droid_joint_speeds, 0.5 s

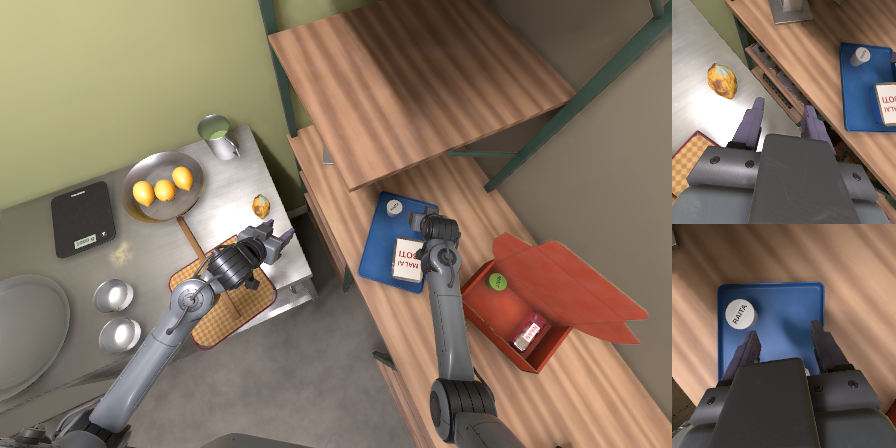R joints 9 -2 -5 77 6 -53 -2, 596 -203 105, 54 1 -84, 3 -100 1, 67. L joints -17 25 -12 123 -17 -53 31, 444 194 231, 68 -18 -71, -26 -97 0, 50. Torso joints 622. Base. Camera 215 9 929, 36 6 -93, 16 -99 0

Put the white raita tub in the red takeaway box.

[0.33, -0.10, -0.09, -0.50, -0.20, 0.14, -0.08, 0.28, 0.00, 0.00, 0.00, 0.00, 0.00, 0.00, 0.00, 0.47, 0.000, 0.000, 0.000, 0.000]
